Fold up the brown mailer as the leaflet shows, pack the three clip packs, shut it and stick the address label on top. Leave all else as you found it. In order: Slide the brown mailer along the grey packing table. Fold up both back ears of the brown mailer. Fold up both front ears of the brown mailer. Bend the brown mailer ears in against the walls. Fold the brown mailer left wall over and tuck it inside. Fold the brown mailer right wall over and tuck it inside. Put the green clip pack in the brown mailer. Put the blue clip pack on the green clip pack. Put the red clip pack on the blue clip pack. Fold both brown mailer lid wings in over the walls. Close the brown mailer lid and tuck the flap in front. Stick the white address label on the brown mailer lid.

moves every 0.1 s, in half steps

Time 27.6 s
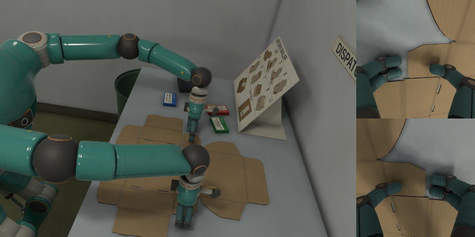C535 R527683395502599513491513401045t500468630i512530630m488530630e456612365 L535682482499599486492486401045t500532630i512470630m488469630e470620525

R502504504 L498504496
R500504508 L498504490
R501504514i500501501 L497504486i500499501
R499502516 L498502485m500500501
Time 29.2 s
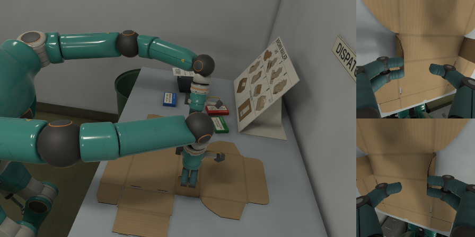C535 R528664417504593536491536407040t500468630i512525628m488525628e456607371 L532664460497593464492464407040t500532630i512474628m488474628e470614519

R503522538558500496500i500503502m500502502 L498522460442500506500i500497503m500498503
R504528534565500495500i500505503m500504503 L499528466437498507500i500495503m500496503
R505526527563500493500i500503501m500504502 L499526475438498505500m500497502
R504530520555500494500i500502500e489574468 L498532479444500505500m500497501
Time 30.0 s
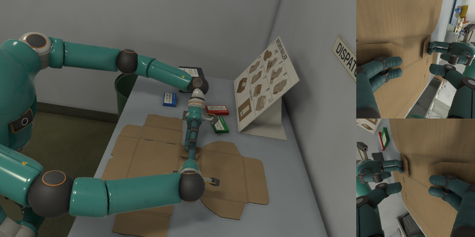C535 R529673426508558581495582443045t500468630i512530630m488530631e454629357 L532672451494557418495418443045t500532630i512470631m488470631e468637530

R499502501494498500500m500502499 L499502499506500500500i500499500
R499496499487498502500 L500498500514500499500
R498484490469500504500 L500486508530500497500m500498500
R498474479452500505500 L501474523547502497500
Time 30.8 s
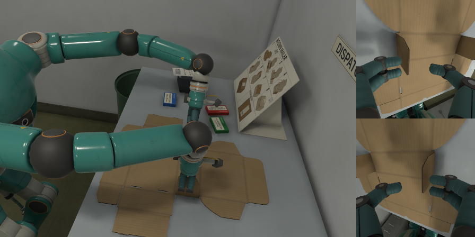C535 R527665414504592539492540409046t500468630i512531631m488531631e455608364 L532664463497592460492460409046t500532630i512469631m488469631e469615524

R433478452465500503500e464436456 L443478562535500497500
R408480467479500502500e449440431 L416480550521500498500
R389498476486500503500e443454426 L397496544513500501500
R388496483492500503500e439460430 L394494538508500500500
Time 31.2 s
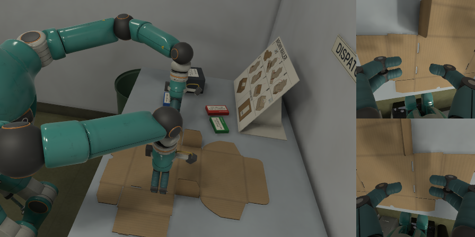C535 R506661404503598520491520402046t500468630i512531631m488531631e445596352 L513660476499598480492480402046t500532630i512469631m488469631e463607540

R389504484494500503500e442474436 L392504537507500501500
R389518484493500502500e444480443 L394516535506502503500
R395534487493500502500 L399532532506502503500
R403550490494498503500 L406548528504500501500
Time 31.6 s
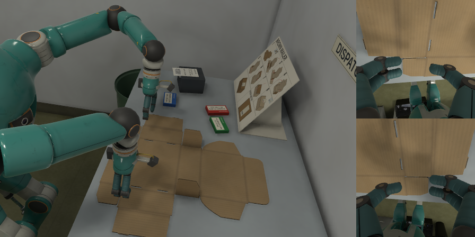C535 R483666401503599515490515402046t500468630i512531631m488531631e433591339 L490665484500599484492485402046t500532630i512469631m488469631e453605555

R422564493 L424564520504500501500
R443572496497500503500 L444572513
R469568498 L468568505
R489556500e513514504 L489554500e503514500
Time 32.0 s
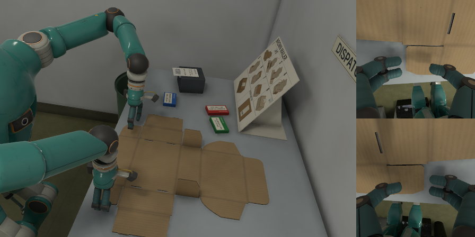C535 R472681400502599514490514401046t500468630i512531631m488531631e431595335 L480680486499599486492486401046t500532630i512469631m488469631e449609561

R499536501 L499534499
R500518503 L501516499
L501508499
Ri500500501 L501506499
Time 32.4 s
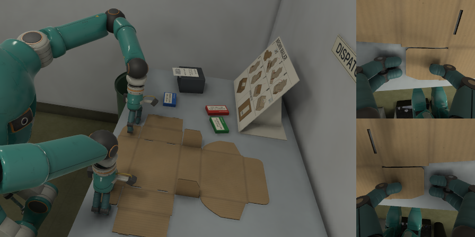C535 R472683400502599513491513401045t500468630i512531630m488530630e433596336 L480683486499599486492486401045t500532630i512469630m488470630e450610561

Li500500501
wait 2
R502508504i500500502 L501504496
R502506510m500501502 L500504492
R503506514 L501502487
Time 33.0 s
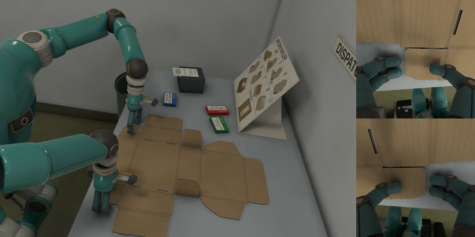C535 R472683401502599513491513401045t500468630i512530630m488530630e433596336 L480683486499599487492486401045t500532630i512469630m488470630e450610560

R503504517 L499500486499502501500i500500502
R502496515 L500488489
R502486513 L501472490m500499501
R502468510 L501458487m500501500
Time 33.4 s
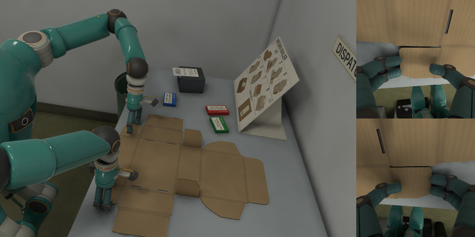C535 R473682404501599513491513401047t500468630i512532632m488532632e434595338 L480680483499599486491486401047t500532630i512468632m488468631e451610559

R502454513 L498452482
R504448523504500498500m500498499 L498452473497500500500i500503499
R504452531i500496499m500497499 L497456465494500500500m500503499
R504458539507500498500m500495498e503480517 L496464458490502502500i500505498m500504499
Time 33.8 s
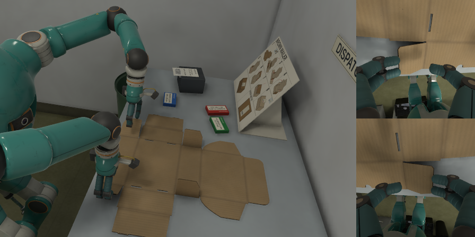C535 R473672407502599514490514402049t500468630i512535632m488535632e433592339 L479670479499599485492485401048t500532630i512466632m488467631e452606557

R505466548511500500500i500494498m500494498e506484517 L495472452487502502500m500505499e511490483
R505476554514498499500i500493498m500493498 L495484446482500502500i500506499m500505499e509496487
R506488555520498499500i500493499m500493499 L495494444476500502500e507504493
R508500553531500499500 L495506449462500506500i500503501
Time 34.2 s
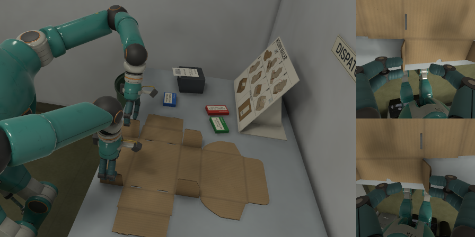C535 R474665417503597523491523403043t500468630i512528628m488528628e435589342 L478664468498596473492473404042t500532630i512472628m488473628e454605554

R506508549544500497500m500499502 L497512456449500508500i500500502m500498502
R504516542556500495500i500502503m500503503 L497522462439500507500i500497503m500496503
R506524535562500495500i500505504m500505504 L499524466435500505500i500496502m500496502
R504524528563500493500i500504502m500504501 L499528475441500505500i500496502
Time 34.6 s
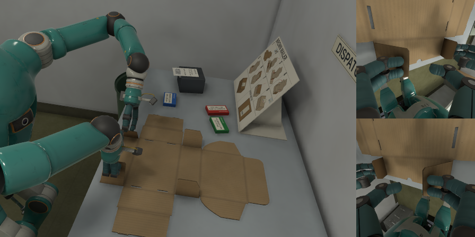C535 R475667428505582557492557418042t500468630i512527630m488527630e432600333 L477667459494577437493437423043t500532630i512472630m488471631e449615563

R504530523559500492500i500504502 L499532483449500505500m500498500
R503530514544502494500 L500528489465498503500i500497501
R505524507527502498500i500503501 L501518493482498502500
R503512506514500499500m500501500 Li500498500
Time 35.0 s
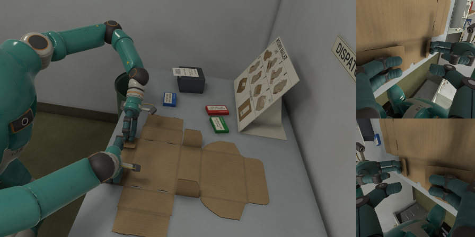C535 R475672431508559580494581441045t500468630i512530632m488530631e429616326 L477672456493558419495419442045t500532630i512470631m488470631e445625567

Ri500502500 Li500498500
R500504503497498500500i500502500 L499502499506502500500
R499500501492498500500 L499496501515502498500i500498500
R497490494477498504500i500503500e512448519 L500484511532500497500e508484494
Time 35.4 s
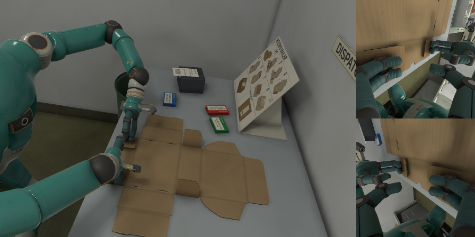C535 R476673432508560580495580440045t500468630i512530631m488530630e429616327 L477672456493562422494421438045t500532630i512469631m488470630e446623566

R495480485461500504500e508456512 L501474523549500497500e519432474
R495470470446500505500i500502499e510410534 L504468542559500495500
R495470452437500507500e509392544 L511462556563500493500i500501500
R496460436432502503500i500499500e503398547 L522466561559500495500
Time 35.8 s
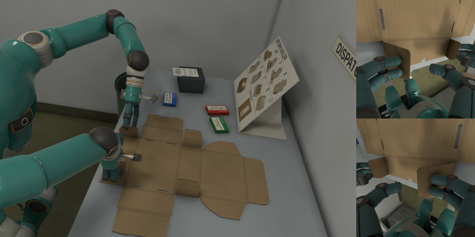C535 R474668425505584554493554416046t500468630i512533631m488530631e432599333 L478666465496588452492452413046t500532630i512468631m488470630e450610560

R493466437435504497500i500498500e500424541 L539468558551500495500
R495482452441506487500 L568476536538502497500
R499498472447506475500 L594484513527502498500
R505516488457504473500 L609490503521500498500e544494429
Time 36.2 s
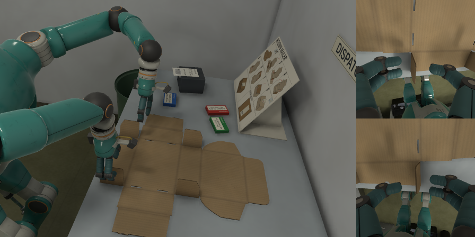C535 R474664413516598513491514401046t500468630i512531631m488531631e432585342 L492661474498598480491480402046t500532630i512469631m488470630e456605550

R508526497468504476500 L615492497518500498500e542496422
R507526498481502485500 L614496491515500495500e542500413
R504522498 L613498484515500492500e537502407
R503514500 L603506481514500491500
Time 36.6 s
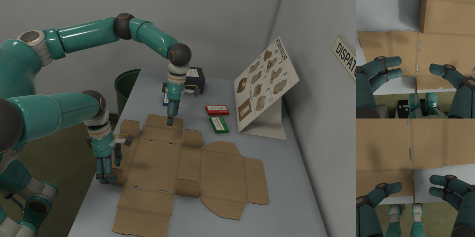C535 R476669413527596497491499400046t500468630i512531631m488531631e437582350 L516659473500600492491492401046t500532630i512469631m488470630e465605532

R503504500501500499500 L586514478512500490500
R500500500 L557532485510500493500
L532544492
L514544497501500496500
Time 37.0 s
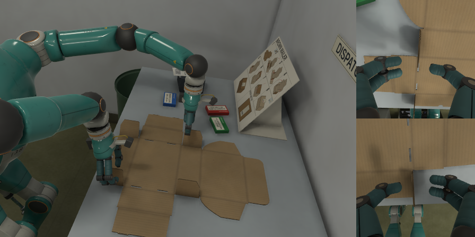C535 R476669413528596497491500400046t500468630i512531631m488531631e437583350 L530665470504600499491500400046t500532630i512469631m488470630e469608518

L506530497
L501516499
L500504500
hold
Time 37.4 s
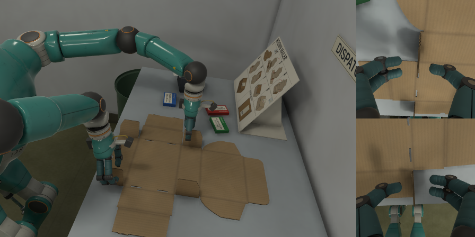C535 R476669413528596498491500400046t500468630i512531631m488531631e437583350 L530669470505600500491500400046t500532630i512469631m488470630e470610518

hold
R501508501t500502500i500496500m500496500 L501508499t500494500i500505500m500504500
R506514503t500503500i500495500m500495500 L501514496t500493500m500505500
R507518504t500506500i500495500m500495500 L501518496i500505499m500505500
